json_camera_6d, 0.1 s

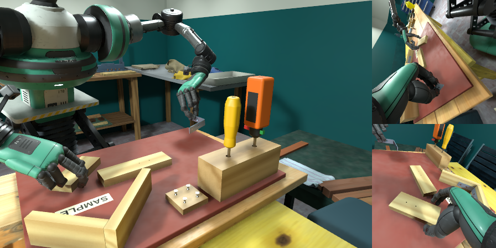R -255 117 514, 13 76 64, 98 -2 -17, 58, tips 15 10 124, 24 83 126, 7 83 125, -10 40 66, -22 39 59. L 24 -28 793, 24 97 3, 78 -21 59, 0, tips 15 -41 124, 24 -53 126, 5 -54 125, -10 -40 63, -21 -39 56. Base. Camera 312, 0 -94 -33
{"right": {"position": [-0.255, 0.117, 0.514], "rotation": [0.115, -0.653, 0.748, 0.985, -0.024, -0.173], "gripper": 0.058, "thumb": [0.015, 0.010, 0.124], "index": [0.024, 0.083, 0.126], "middle": [0.007, 0.083, 0.125], "ring": [-0.010, 0.040, 0.066], "little": [-0.022, 0.039, 0.059]}, "left": {"position": [0.024, -0.028, 0.793], "rotation": [-0.581, 0.121, 0.805, 0.778, -0.205, 0.593], "gripper": 0.000, "thumb": [0.015, -0.041, 0.124], "index": [0.024, -0.053, 0.126], "middle": [0.005, -0.054, 0.125], "ring": [-0.010, -0.040, 0.063], "little": [-0.021, -0.039, 0.056]}, "base": [0.000, 0.000, 0.000]}

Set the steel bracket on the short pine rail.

{"right": {"position": [-0.255, 0.117, 0.514], "rotation": [0.115, -0.653, 0.748, 0.985, -0.025, -0.173], "gripper": 0.058, "thumb": [0.015, 0.009, 0.124], "index": [0.024, 0.083, 0.126], "middle": [0.006, 0.084, 0.125], "ring": [-0.010, 0.040, 0.066], "little": [-0.021, 0.039, 0.059]}, "left": {"position": [-0.003, -0.058, 0.762], "rotation": [-0.581, 0.119, 0.805, 0.779, -0.206, 0.593], "gripper": 0.000, "thumb": [0.017, -0.056, 0.118], "index": [0.022, -0.044, 0.122], "middle": [0.005, -0.045, 0.121], "ring": [-0.010, -0.040, 0.060], "little": [-0.020, -0.040, 0.054]}, "base": [0.000, 0.000, 0.000]}
